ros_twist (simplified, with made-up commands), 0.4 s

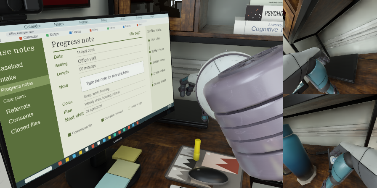R 347 -141 131, 43 47 -78, 74 -67 0, 119, tips 21 -14 152, 30 130 154, 6 130 155. L 736 257 132, 38 -12 -92, -92 2 -39, 106, tips 21 5 154, 30 -121 155, 6 -122 155. Camera 44 820 490, 84 -42 -35, -44 -90 1

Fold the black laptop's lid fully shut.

right_twist: {linear: {x: 0.000, y: 0.000, z: 0.000}, angular: {x: 0.00, y: 0.00, z: 0.00}}
right_gripper: {position: 0.119}
right_thumb: {thumb_x: 0.000, thumb_y: 0.000, thumb_z: 0.000}
right_index: {index_x: 0.000, index_y: 0.000, index_z: 0.000}
right_middle: {middle_x: 0.000, middle_y: 0.000, middle_z: 0.000}
left_twist: {linear: {x: -0.068, y: 0.022, z: 0.062}, angular: {x: -0.08, y: -0.23, z: -0.01}}
left_gripper: {position: 0.106}
left_thumb: {thumb_x: 0.000, thumb_y: 0.000, thumb_z: 0.000}
left_index: {index_x: 0.000, index_y: 0.000, index_z: 0.000}
left_middle: {middle_x: 0.000, middle_y: 0.000, middle_z: 0.000}
